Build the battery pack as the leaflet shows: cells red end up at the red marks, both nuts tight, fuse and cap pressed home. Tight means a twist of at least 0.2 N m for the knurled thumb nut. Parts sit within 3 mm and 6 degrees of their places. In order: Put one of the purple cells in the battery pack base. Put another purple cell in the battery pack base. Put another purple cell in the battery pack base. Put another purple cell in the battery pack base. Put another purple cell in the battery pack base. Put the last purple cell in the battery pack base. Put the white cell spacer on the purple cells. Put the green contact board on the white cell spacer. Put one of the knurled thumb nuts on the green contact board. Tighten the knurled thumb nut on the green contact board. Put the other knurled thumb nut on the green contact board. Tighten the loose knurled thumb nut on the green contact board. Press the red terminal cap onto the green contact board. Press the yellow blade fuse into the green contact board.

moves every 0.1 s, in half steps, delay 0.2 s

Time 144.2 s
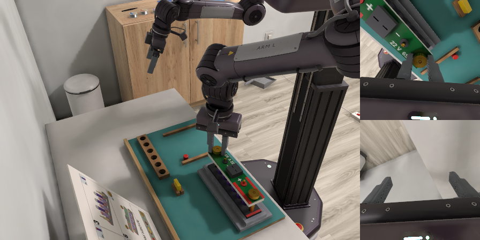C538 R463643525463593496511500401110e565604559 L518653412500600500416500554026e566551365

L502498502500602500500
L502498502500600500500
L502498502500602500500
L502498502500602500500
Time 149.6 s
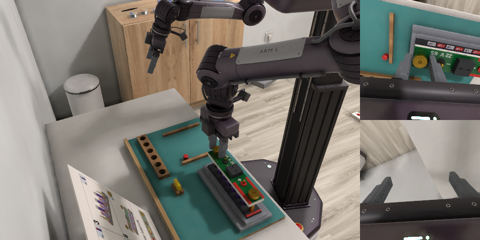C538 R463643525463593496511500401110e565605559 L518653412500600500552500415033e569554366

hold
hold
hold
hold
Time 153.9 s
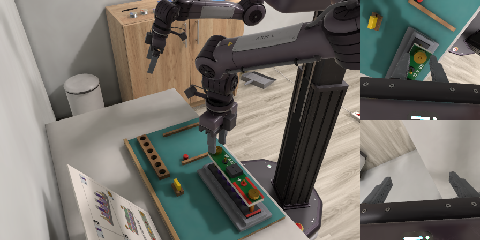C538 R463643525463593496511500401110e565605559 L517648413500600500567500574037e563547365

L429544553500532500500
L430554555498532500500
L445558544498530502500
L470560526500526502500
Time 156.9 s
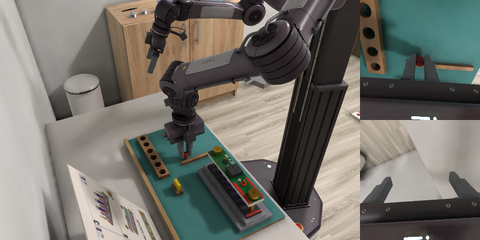C538 R463643525463593496511500401110e565605559 L496669428500600500590500543015e542561380

L541420451500494498500
L556436434500494498500
L563454426500494500500
L567466421500494500500
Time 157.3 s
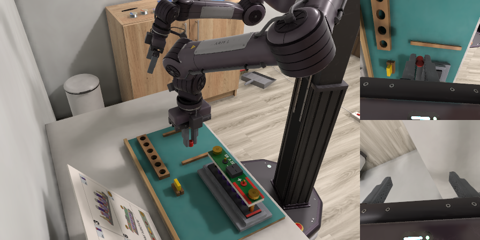C538 R463643525463593496511500401110e565605559 L502651420500600500588500547015e553551370

L567470419500494498500
L567470419500494498500
L567472421500494500500
L565478425500494500500
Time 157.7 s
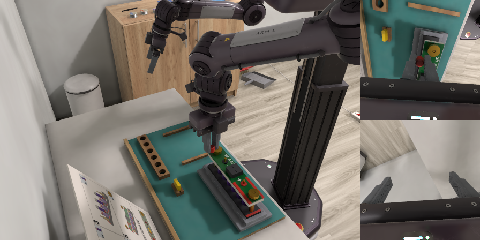C538 R463643525463593496511500401110e565605559 L517643401500600500586500551015e573540362

L557488432500496500500
L541514451500496500500
L524538472
L509538489498498500500
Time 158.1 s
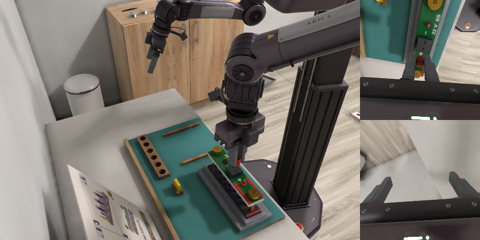C538 R463643525463593496511500401110e565605559 L530640385500600500584500554015e588531361

L502522500
L502508504
hold
L504498502
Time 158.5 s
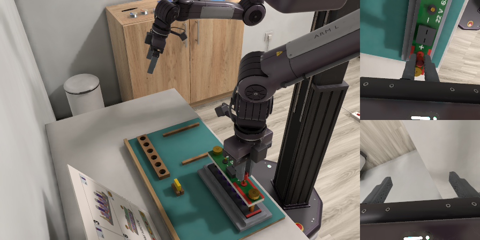C538 R463643525463593496511500401110e565605559 L532647383500600500583500555015e587532361

hold
hold
L500502502
L500506502
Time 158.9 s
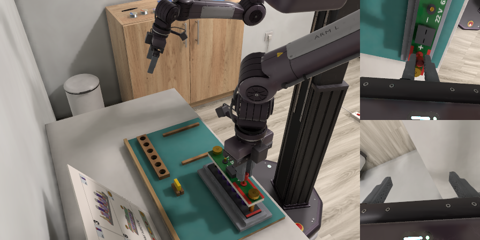C538 R463643525463593496511500401110e565605559 L532647383500600500583500555015e587532361

L502510502
L502510502
L502510502
L502510502
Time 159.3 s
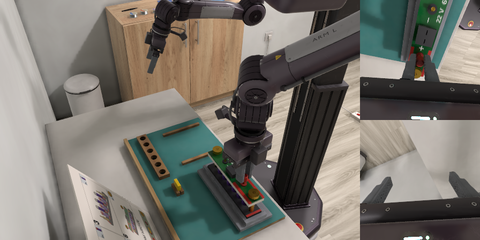C538 R463643525463593496511500401110e565605559 L532649383500600500583500555015e586533361

L502510502
L502512502
L502512502
L502514502
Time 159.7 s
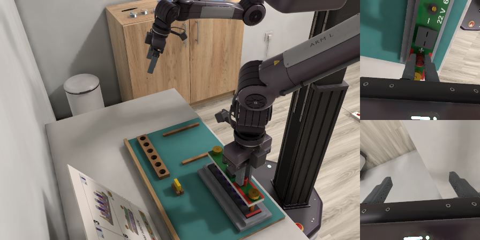C538 R463643525463593496511500401110e565605559 L532652383500600500583500555015e585534361

L502514502502500500500
hold
hold
hold
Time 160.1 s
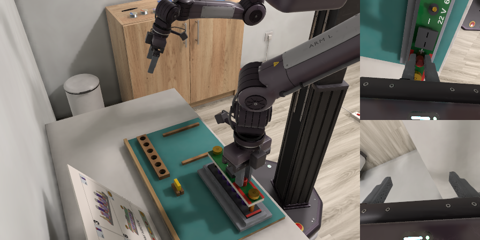C538 R463643525463593496511500401110e565605559 L532652383500600500583500555015e585535361

L504504502
L504498502
L504496502
L502494502
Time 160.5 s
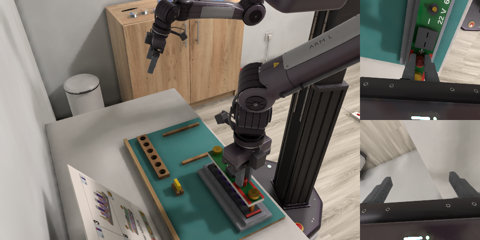C538 R463643525463593496511500401110e565605559 L532652383500600500583500555015e585535361

hold
hold
hold
L502494502500500500511
hold
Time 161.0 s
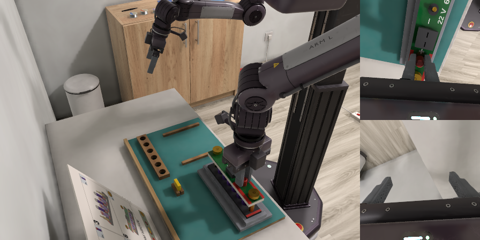C538 R463643525463593496511500401110e565605559 L532652383500600501583500555015e585534361

hold
hold
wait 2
L502494502
L502478502
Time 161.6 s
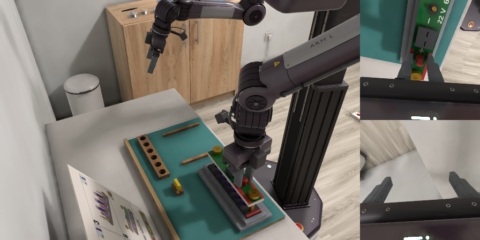C538 R463643525463593496511500401110e565605559 L532652383500600500583500555026e585534361

L496462504
L477462510498504500500
L453474517498506500496
L428498525500506500500
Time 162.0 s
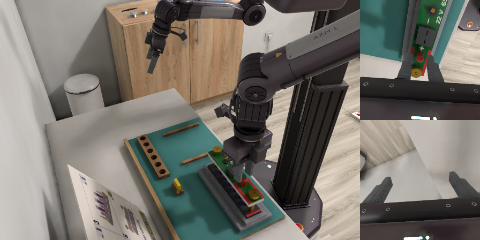C538 R463643525463593496511500401110e565605559 L530645384500600500584500554026e586533361

L408518532500508500500e410546508
L402526535500508498500
L400524533500508500500
L406530534500508500500
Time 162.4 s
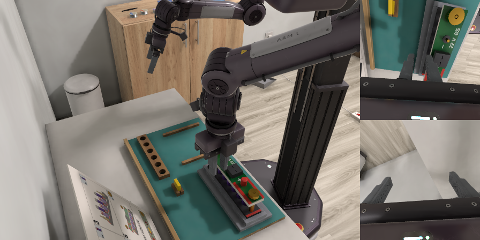C538 R463643525463593496511500401110e565604559 L510648390500600500587499549022e569542363

L414534532498508502500
L438546524498506502500
L465554514500506502500
L488542507
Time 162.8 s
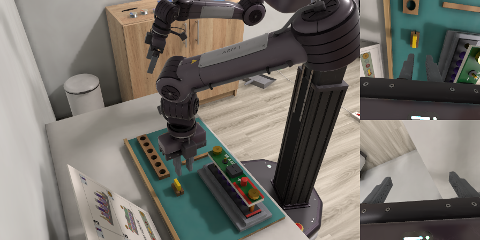C538 R463643525463593496511500401110e565604559 L492657396501600500590499545022e551551371

L500524502
L504510500
hold
hold
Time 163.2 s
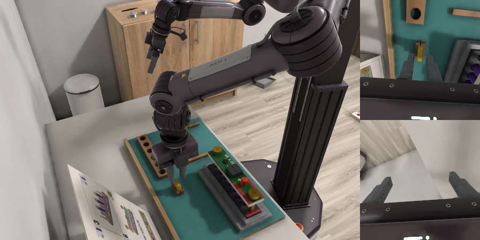C538 R463643525463593496511500401110e565604559 L490664396500600501590500543022e549554373

hold
L500510502
L500524502
L502528502
L502526502
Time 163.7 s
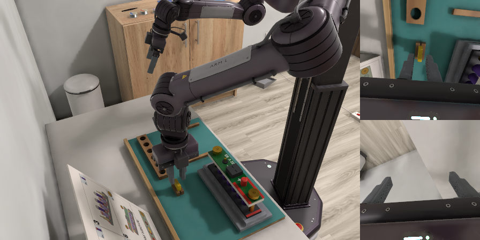C538 R463643525463593496511500401110e565604559 L490666396500600501590500543022e548556374

L502518502
L502508502498500500500
hold
hold
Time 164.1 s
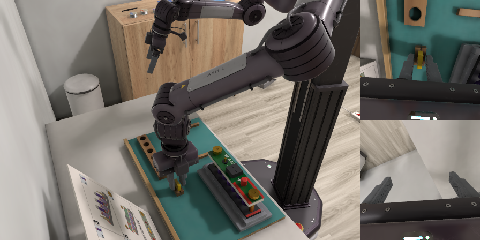C538 R463643525463593496511500401110e565604559 L490671396500600500590500543022e547558375

L502498502
L502498502500500500478
hold
hold
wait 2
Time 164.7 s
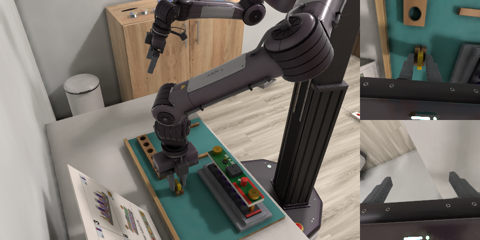C538 R463643525463593496511500401110e565604559 L490671396500600500590500543021e547558376

hold
L502490502
L502476502
L504458502
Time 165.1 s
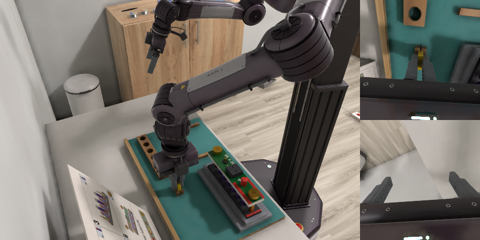C538 R463643525463593496511500401110e565604559 L490671397500600500590500543008e547558375

L512440499
L532434498
L558436494
L576442493
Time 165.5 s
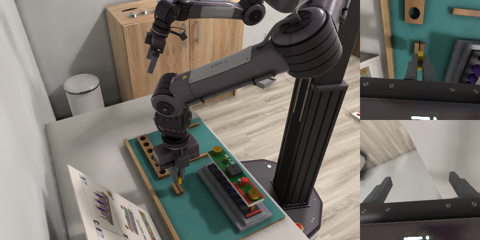C538 R463643525463593496511500401110e565604559 L491661396500600500590500543008e552552370

L584448492
L586452492
L584452492
L580456495
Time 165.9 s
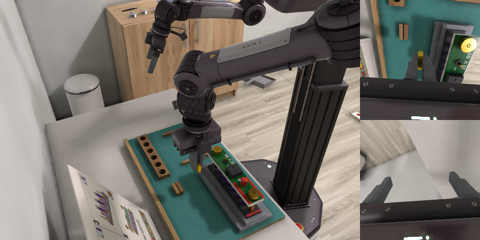C538 R463643525463593496511500401110e565604559 L508648394500600500590501543008e568543363

L572466495
L556486496
L534514498
L516528499500502500500
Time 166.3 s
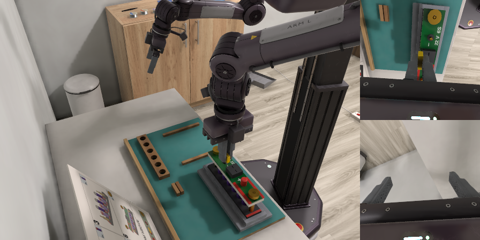C538 R463643525463593496511500401110e565604559 L525640393500600500590500543008e582535361

L504522502
L500510502500500500500
hold
hold
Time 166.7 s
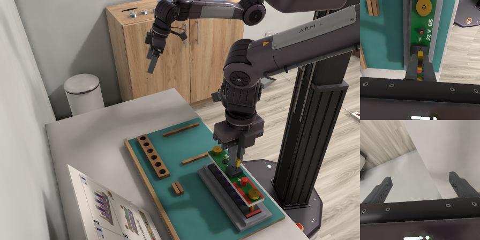C538 R463643525463593496511500401110e565604559 L528645392500600500591500542008e582535361

hold
L502498502
L502500502
L502504502
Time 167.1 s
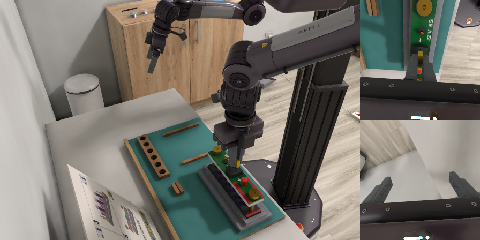C538 R463643525463593496511500401110e565604559 L528645392500600500591500542008e582535361

L502508502
L502510502
L502510502
L502512502
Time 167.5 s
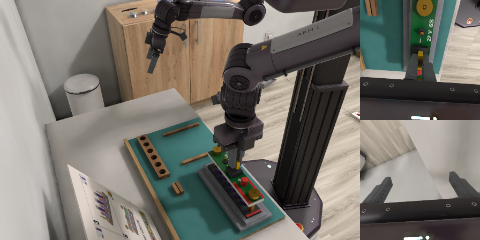C538 R463643525463593496511500401110e565604559 L528647392500600500591500542008e581536361

L502514502
L502514502
L502516502
L502520502
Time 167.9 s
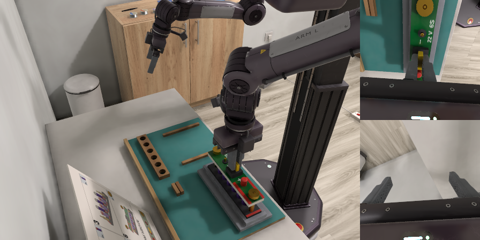C538 R463643525463593496511500401110e565604559 L528648392500600500591500543008e581537361

L502518502
hold
hold
L502510502
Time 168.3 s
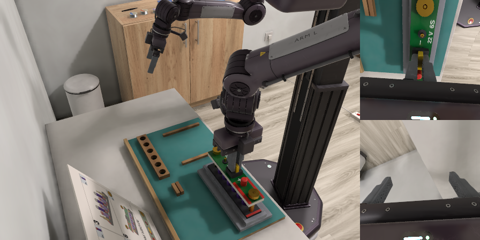C538 R463643525463593496511500401110e565604559 L528649392500600500591500542008e580537361

L504504502
L502500502
L502498502
L502494502
hold
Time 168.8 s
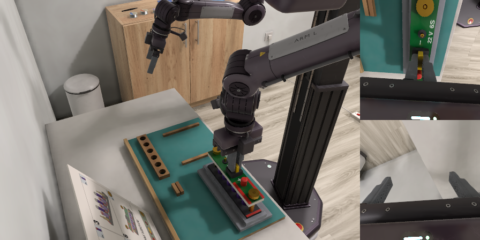C538 R463643525463593496511500401110e565605559 L528649392500600500591500542008e580537361

hold
L502494502500500500514
hold
hold
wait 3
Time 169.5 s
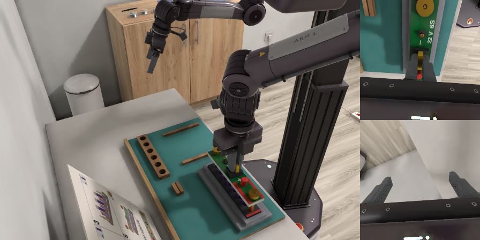C538 R463643525463593496511500401110e565604559 L528649392500600500591500542017e581537361

L502488502
L502470502
L502444502500500500540
L506420504500500500540
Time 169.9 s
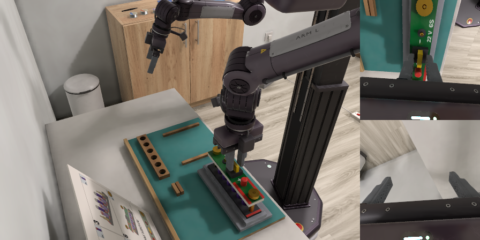C538 R463643525463593496511500401110e565604559 L528646392500600500591500542022e582536361

L513408507500500500540
L517408509498500500540
L515422507498500500535
L513444507
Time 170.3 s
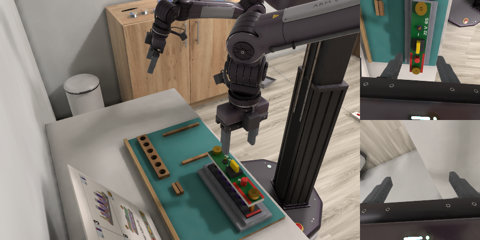C538 R463643525463593496511500401110e565604559 L530627393500600500591500542079e590529361

L508468505
L504488502
hold
hold
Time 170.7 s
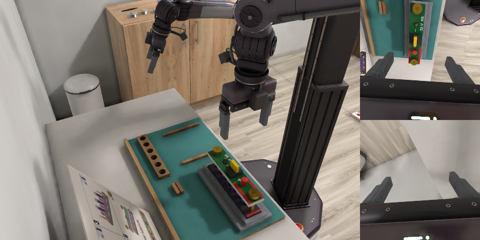C538 R463643525463593496511500401110e565604559 L531619394500600500591500542100e593527362

hold
hold
hold
hold
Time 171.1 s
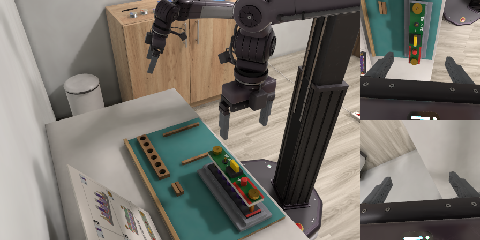C538 R463643525463593496511500401110e565604559 L531619394500600500591500542100e593527362

hold
hold
hold
hold
